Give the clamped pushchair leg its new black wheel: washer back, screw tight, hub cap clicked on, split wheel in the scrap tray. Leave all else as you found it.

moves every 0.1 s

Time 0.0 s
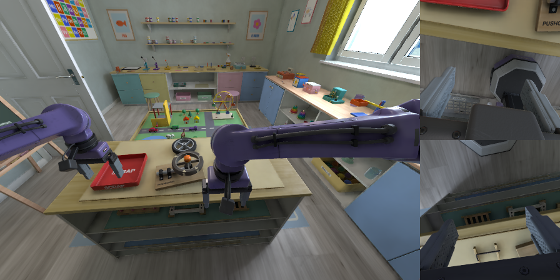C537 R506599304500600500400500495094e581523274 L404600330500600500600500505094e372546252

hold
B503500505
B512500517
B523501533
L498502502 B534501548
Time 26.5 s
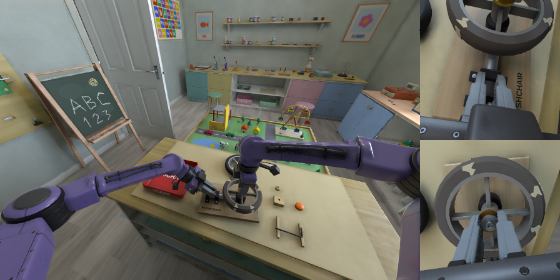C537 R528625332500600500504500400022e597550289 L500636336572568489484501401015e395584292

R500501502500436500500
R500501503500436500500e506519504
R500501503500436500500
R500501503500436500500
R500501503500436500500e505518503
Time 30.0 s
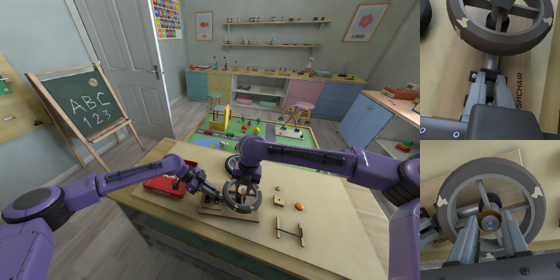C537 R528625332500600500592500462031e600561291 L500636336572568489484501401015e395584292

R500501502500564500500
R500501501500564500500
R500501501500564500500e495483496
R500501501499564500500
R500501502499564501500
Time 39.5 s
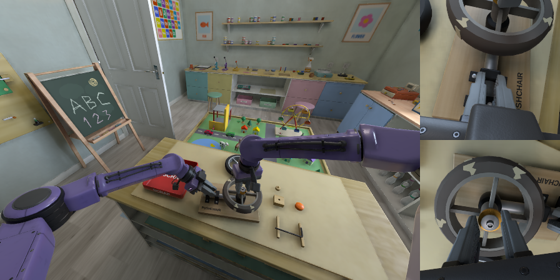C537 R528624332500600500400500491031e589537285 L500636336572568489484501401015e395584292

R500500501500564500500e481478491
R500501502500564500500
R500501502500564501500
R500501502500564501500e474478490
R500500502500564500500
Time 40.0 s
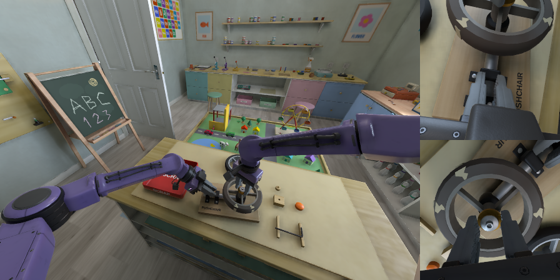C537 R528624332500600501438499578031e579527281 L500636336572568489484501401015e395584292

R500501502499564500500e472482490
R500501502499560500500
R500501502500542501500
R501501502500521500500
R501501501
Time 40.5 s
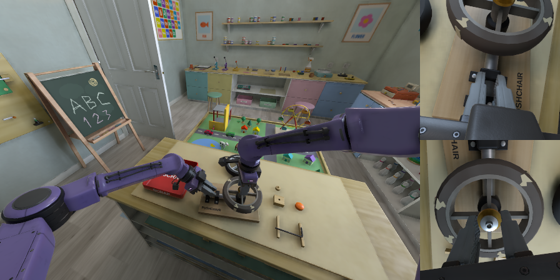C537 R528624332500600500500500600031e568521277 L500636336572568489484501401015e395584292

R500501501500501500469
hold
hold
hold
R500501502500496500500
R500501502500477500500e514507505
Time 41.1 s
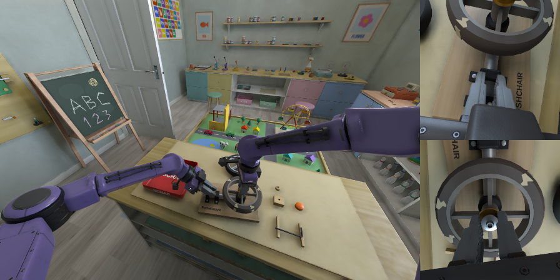C537 R528624332500600500497500600022e568521277 L500636336572568489484501401015e395584292

R500501502500457500500
R500501502500442500500e531517511
R500501502500437500500
R500501502500436500500e531522511
R500501502500436500500
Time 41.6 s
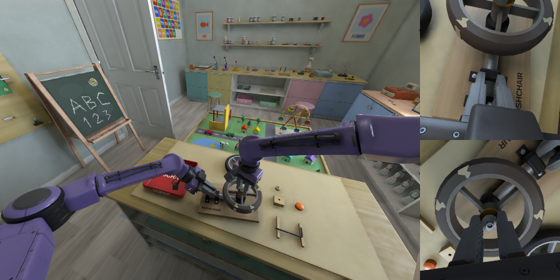C537 R528624332500600500421500561022e580528281 L500636336572568489484501401015e395584292

R500501502500436500500e527524510
R500501502500436500500
R500501502500436500500e522524508
R500501502500436500500
R500501502500436500500e518524507
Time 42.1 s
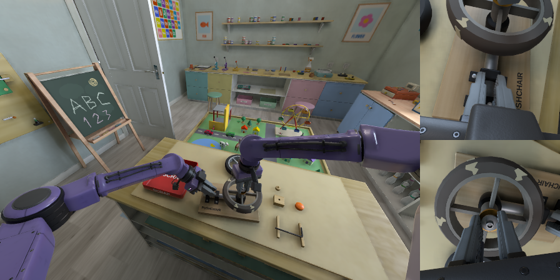C537 R528624332500600500405500468022e590538285 L500636336572568489484501401015e395584292

R500501502500436500500
R500501502500436500500e515523506
R500501502500436500500
R500501502500436500500e512522505
R500501502500436500500
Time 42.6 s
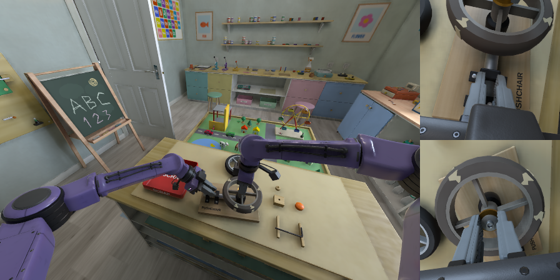C537 R528624332500600500475500403022e596548288 L500636336572568489484501401015e395584292

R500501502500436500500
R500501502501436500500e508520504
R500501502501436500500
R500501502500436500500
R500501502500436500500e505519504
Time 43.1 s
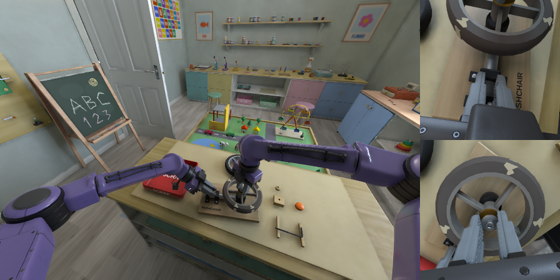C537 R528624332500600500567500425022e599556290 L500636336572568489484501401015e395584292

R500501502501436500500
R500501502501436500500
R500501502500436500500e504518503
R500501502500436500500
R500501502500436500500
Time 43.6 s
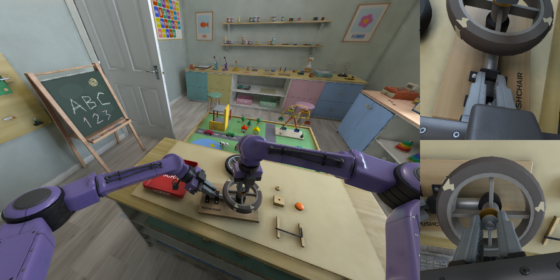C537 R528624332500600500599500514022e601564291 L500636336572568489484501401015e395584292

R500501502500436500500e504517501
R500501502500436500500
R500501502500436500500
R500501502500436500500e501517502
R500501502500436500500
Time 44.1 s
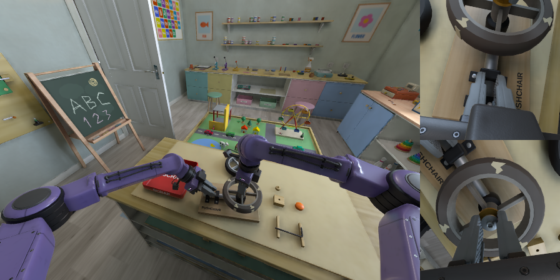C537 R528624332500600500543500590022e602571292 L500636336572568489484501401015e395584292

R500501502500439500500
R500501502500457500500
hold
hold
hold
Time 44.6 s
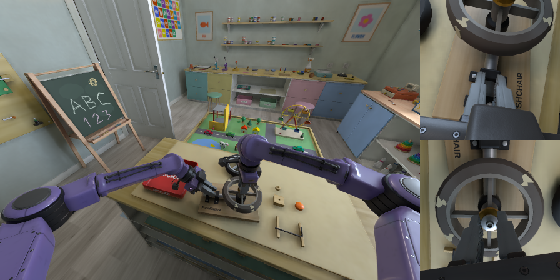C537 R528624332500600500497500600022e602574292 L500636336572568489484501401015e395584292

hold
R500496502500508500500
R500491502500516500500
R502484502500521500500e501489498
R506481501500523500500
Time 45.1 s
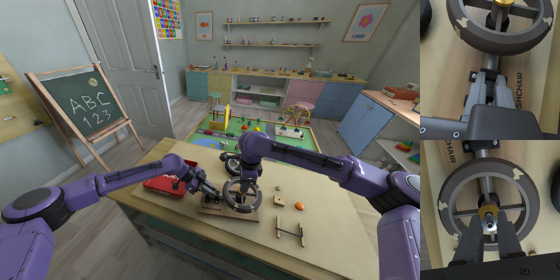C537 R529620332500600501514499599022e602572292 L500636336572568489484501401015e395584292

R519485501500523500500
R534492502499522500500
R546500502499522500500
R553505502499522500500
R555508502500522500500
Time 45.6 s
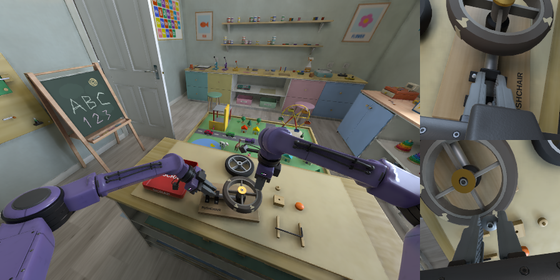C537 R546618332499600501547500588022e611570283 L500636336572568489484501401015e395584292

R556510503500522500500e526510467
R554515502499522500500e524513467
R551521502499522499500
R543530502499522499500
R533536502500522499500
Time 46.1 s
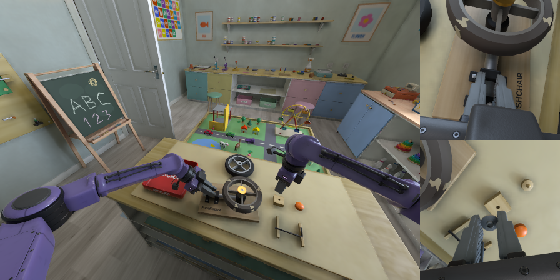C537 R568627333500600500574500567022e621575269 L500636336572568489484501401015e395584292

R520534502500522500500
R510527502500521500500
R503515502500514500500
hold
hold
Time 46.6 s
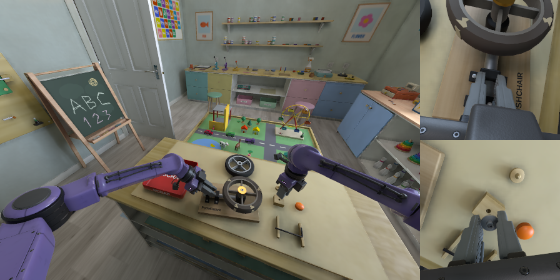C537 R572635333500600500587500549022e622577266 L500636336572568489484501401015e395584292

hold
hold
hold
R499501501
R499500500
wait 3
R499509501
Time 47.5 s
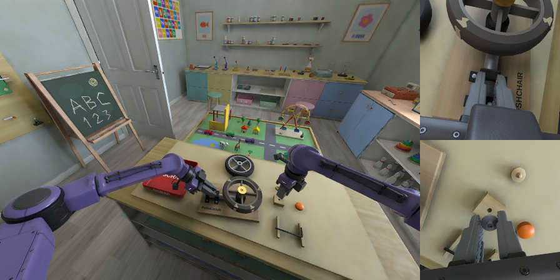C537 R571635332500600500587500549022e622577266 L500636336572568489484501401015e395584292

R499516501
R499520501
R500519502
R500517501
R500515501
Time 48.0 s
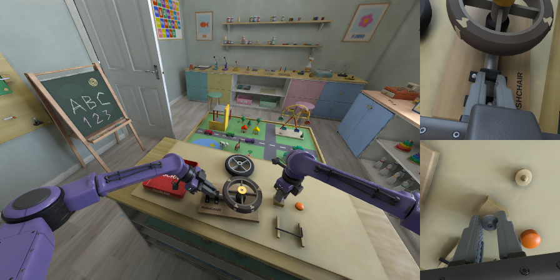C537 R571642332500600500587500549022e622578266 L500636336572568489484501401015e395584292

hold
hold
R500502501
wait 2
R500502501500500500510
R500502501500500500506
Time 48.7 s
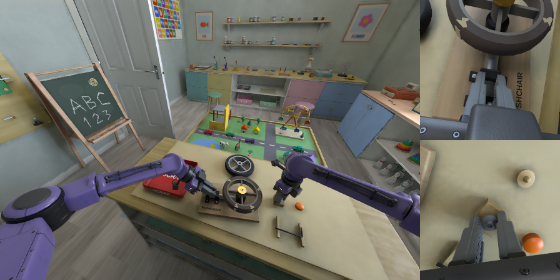C537 R571644332500600501587500549028e622579267 L500636336572568489484501401015e395584292

hold
hold
R500497502
R500487502
R496472502499499500500
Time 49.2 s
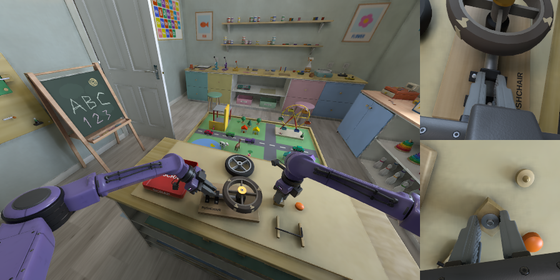C537 R571642332500600501587500549028e622578266 L500636336572568489484501401015e395584292

R490456501500498500500
R479448501e494488511
R467447501500498500500
R456453501499498500522
R448458501499498500500
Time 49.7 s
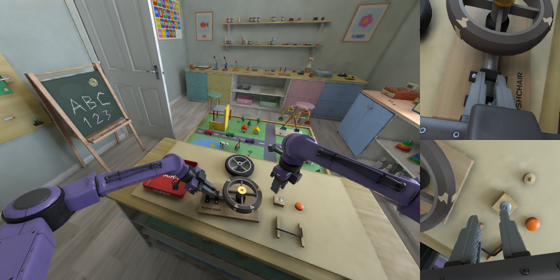C537 R561621332500600501586500551030e619573272 L500636336572568489484501401015e395584292

R443465500499498500500
R440470500
R442483500500498500500e467483533
R446501500500498500500e467492531
R457522500e475506525
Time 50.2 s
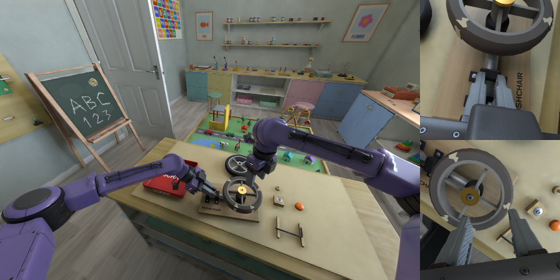C537 R535610332500600500584500554050e606564287 L500636336572568489484501401015e395584292

R472539501500498501500
R487544502500498501500
R496537502500498501500
R499524501
R500512501500499500500
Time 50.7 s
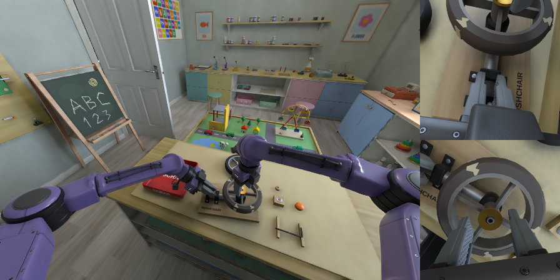C537 R528625332500600500583500556050e602570292 L500636336572568489484501401015e395584292

hold
hold
hold
R500501502500500500460
R500501502500500500460
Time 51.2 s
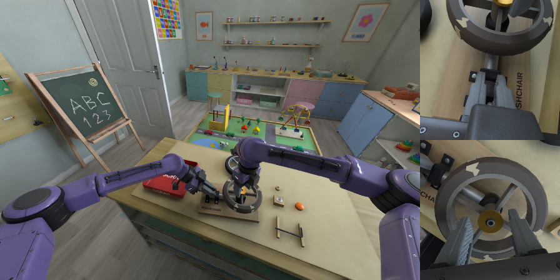C537 R528626332500600500583500557035e602570292 L500636336572568489484501401015e395584292

R500501502500500500460
R500501501500500500490
R500500501500500500490
R500493501499502500490
R502485502499505500500
R508479508499506500500
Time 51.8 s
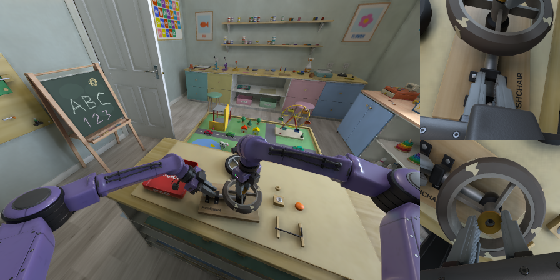C537 R528624332500600500584500555031e602569292 L500636336572568489484501401015e395584292

R518478515500507500500
R532486526500507500500e510499491
R544495534500507500500e513507490
R551504539500507500500
R552509541500507500500
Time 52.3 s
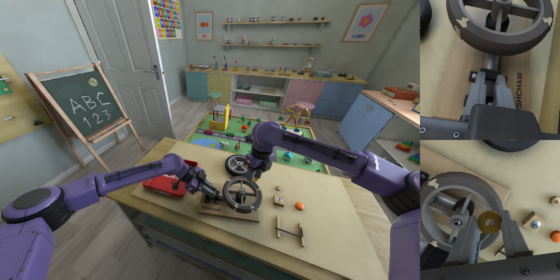C537 R542618342500600500589500545031e606568288 L500636336572568489484501401015e395584292

R550519539500507500500
R546529536500507499500
R537543529500507499500
R527553521501507499500e501524502
R515558513501506500500
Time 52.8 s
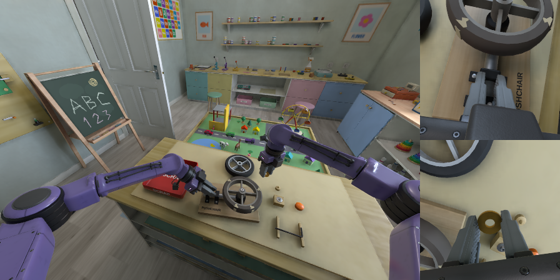C537 R561631356500600499594500535031e607575287 L500636336572568489484501401015e395584292

R507556507501506500500
R501544503500507500500
R499530501500506500500
R499516501500504500500
hold
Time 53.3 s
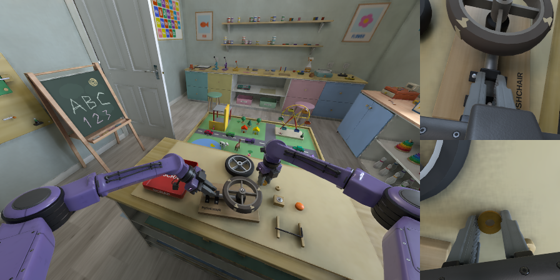C537 R563649358500600500596500527031e607581288 L500636336572568489484501401015e395584292

R500502501500501500500
R500502501
hold
R500502501500500500519 L500510499499501502503
L500507499
